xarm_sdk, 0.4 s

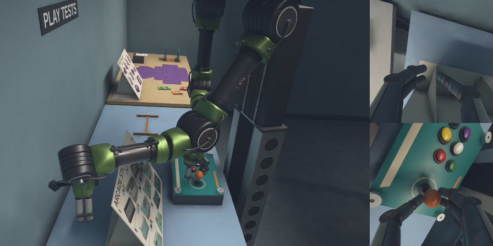R 179 95 108, -35 -15 -92, -84 -38 38, 26, tips 0 -22 145, 12 21 147, -12 21 146. L 610 294 191, 0 0 -100, -8 -100 0, 18, tips 0 18 145, 12 -17 146, -12 -17 146. Base. Camera 577 943 820, -31 -83 -46, -95 31 8
right.set_servo_cartesian([179.2, 94.8, 107.9, 157.5, 0.2, -66.1])
right.set_gripper_position(177)
right.move_thumb(0.0, -21.9, 144.8)
right.move_index(11.5, 21.5, 146.7)
right.move_middle(-11.5, 21.5, 146.3)
left.set_servo_cartesian([610.3, 293.8, 191.3, -180.0, 0.3, -4.8])
left.set_gripper_position(124)
left.move_thumb(0.0, 18.1, 145.2)
left.move_index(11.5, -17.5, 146.5)
left.move_middle(-11.5, -17.3, 146.5)
base.move(0.0, 0.0, 0.0)

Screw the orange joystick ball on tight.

right.set_servo_cartesian([179.2, 91.0, 107.5, 158.2, -0.2, -130.0])
right.set_gripper_position(72)
right.move_thumb(0.0, -10.8, 141.8)
right.move_index(11.5, 12.5, 143.7)
right.move_middle(-11.5, 13.4, 144.3)
left.set_servo_cartesian([610.1, 293.4, 191.4, -179.9, 0.3, -4.8])
left.set_gripper_position(122)
left.move_thumb(0.0, 17.7, 145.1)
left.move_index(11.5, -17.6, 146.4)
left.move_middle(-11.5, -16.9, 146.4)
